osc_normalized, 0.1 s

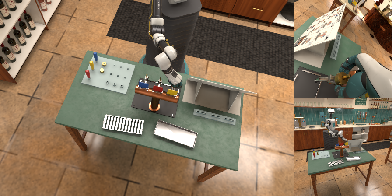R 613 -292 226, 0 -1 -100, 75 66 -1, 34, tips 15 22 124, 24 71 125, 7 71 126, -10 40 66, -22 39 58. Base. Camera 1254 -804 1552, -40 21 -89, 36 93 6

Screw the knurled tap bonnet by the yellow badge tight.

[0.002, -0.002, -0.004, 0.001, 0.001, 0.199, 0.30, 0.000, 0.000, 0.000, 0.000, 0.000, 0.000, 0.000, 0.000, 0.000, 0.000, 0.000, 0.000, 0.000, 0.000, 0.000, 0.000, 0.000, 0.000]
